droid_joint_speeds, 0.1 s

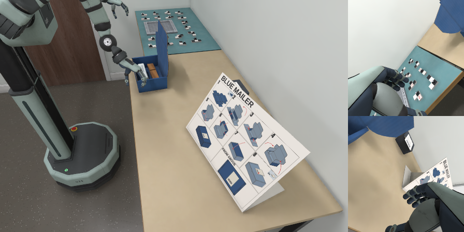R joints 127 -1 14 122 42 23 24, 467 -255 943, -6 -30 -95, 96 -28 2, 57, tips 13 5 105, 17 75 106, 3 74 105, -11 75 102. L joints 152 29 -39 131 -32 24 -52, 426 391 1015, 19 3 -98, -98 -2 -19, 61, tips 12 -3 105, 17 -76 106, 3 -76 106, -10 -77 102. Torso joints 801. Base. Camera 491 -1037 1511, 14 69 -71, 98 -19 1

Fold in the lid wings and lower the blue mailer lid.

[0.13, 0.30, -0.13, -0.01, -0.61, 0.20, -1.10, 0.03, 0.000, -0.032, 0.001, 0.000, 0.035, 0.001, 0.000, 0.042, -0.002, 0.000, 0.033, 0.000, -0.16, -0.10, 0.27, -0.13, 0.00, -0.21, -0.21, 0.00, 0.000, 0.026, -0.009, 0.000, -0.035, -0.009, 0.000, -0.034, 0.001, 0.000, -0.037, 0.001, 0.018, 0.000, 0.000, 0.00]
